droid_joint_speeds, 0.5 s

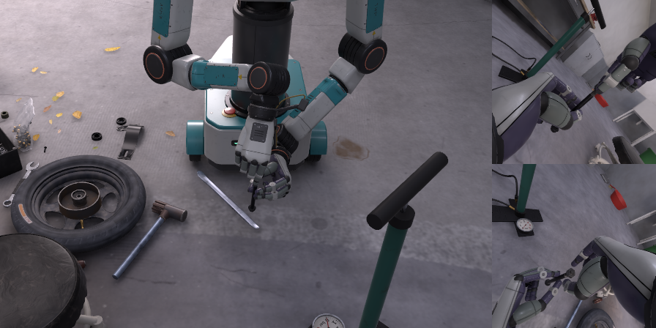R joints 26 12 -46 120 -21 -97 52, 454 -33 332, -14 -7 -99, 97 -20 -12, 14, tips 15 24 122, 15 71 123, 6 36 87, -9 31 78, -18 32 70. L joints 18 14 -58 72 61 55 42, 441 -32 267, 64 -76 -2, -76 -64 -1, 6, tips 15 -37 122, 22 -59 122, 7 -56 123, -8 -29 64, -17 -31 56. Torso joints 10. Camera 1445 -138 1216, -76 6 -65, 4 100 4

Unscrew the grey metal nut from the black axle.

[0.00, 0.00, 0.00, 0.00, 0.00, 0.00, 0.00, 0.96, 0.000, 0.012, -0.001, 0.000, -0.015, -0.002, 0.000, 0.000, 0.000, 0.000, 0.000, 0.000, 0.000, 0.000, 0.000, 0.00, 0.00, 0.00, 0.00, 0.00, 0.00, 0.00, 1.00, 0.000, 0.000, 0.000, 0.000, 0.000, 0.000, 0.000, 0.000, 0.000, 0.000, 0.000, 0.000, 0.000, 0.000, 0.000, 0.000]
